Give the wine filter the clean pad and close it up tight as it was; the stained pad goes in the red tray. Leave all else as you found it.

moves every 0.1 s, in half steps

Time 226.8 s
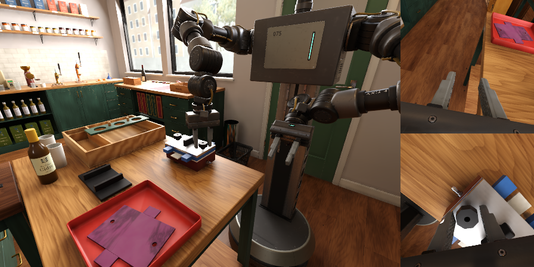C522 R500574402500600500407500463040e487469451 L554568365445554436424500565038e630515342

R500500500500378500500e498498502
R500500500500378500500e498498502
R500500502500378500500e500500500
R500500500500378500500
R500500500500376500500
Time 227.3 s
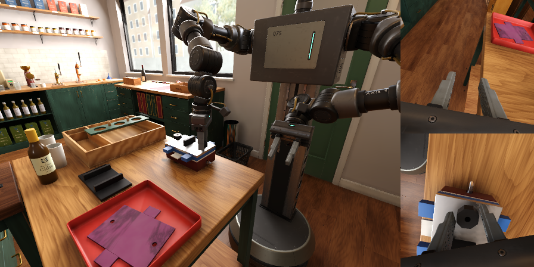C522 R500574402500600500484500401040e488468451 L554568365446554436424500565038e630514342

R502498500500400500500
R502498500500446500500
R502500500500482500500
hold
hold
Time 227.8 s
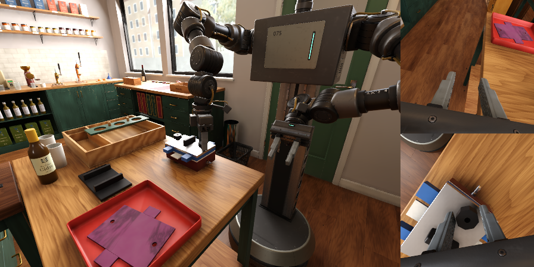C522 R500574402500600500519500402040e489465450 L554568365445554436424500565038e630514342

R500500500500502500460
R500498500500504500500
R500498500500512500500
R500500502500526500500
R500500502500562500500
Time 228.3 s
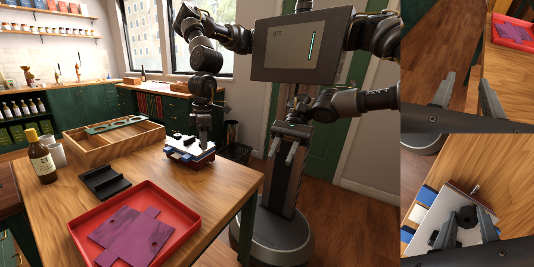C522 R500574402500600500507500400031e489466450 L554568365445554436424500565038e630514342

R500500502500598500500
R500500502500620500500
R500500502500624500500
R500500502500622500500
R500500502500622500500
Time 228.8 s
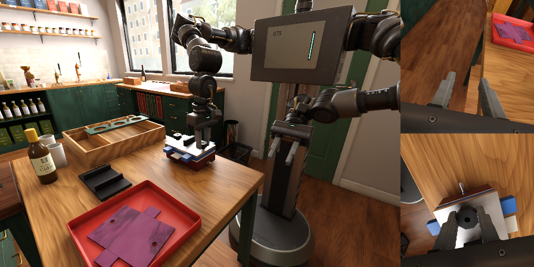C522 R500574402500600500421500439030e486473453 L554568365445554436424500565038e630514342

R500500502500624500500
R500500502500624500500
R500500502500624500500
R500500502500622500500
R500500502500624500500e498510504
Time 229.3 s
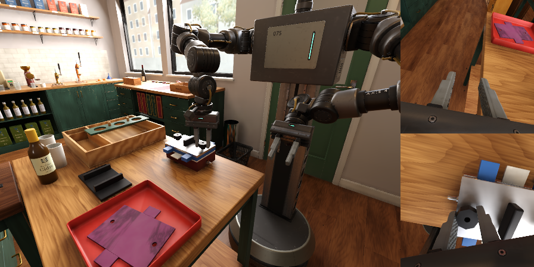C522 R500574402500600500407500537030e483480455 L554568365446554436424500565038e630514342

R500500502500622500500e498504500
R502500502500624500500e500496498
R502500502500624500500e500502502
R502500502500624500500e500496498
R502500502500624500500e500502502
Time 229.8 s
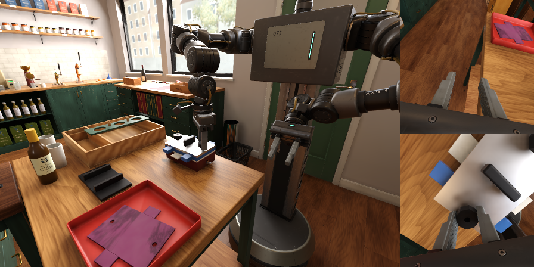C522 R500574402500600500486500599030e483480455 L554568365446554436424500565038e630514342

R502500502500622500500e500496500
R502500502500622500500
R502500502500622500500e498498498
R502500502500624500500
R502500500500624500500e502494498
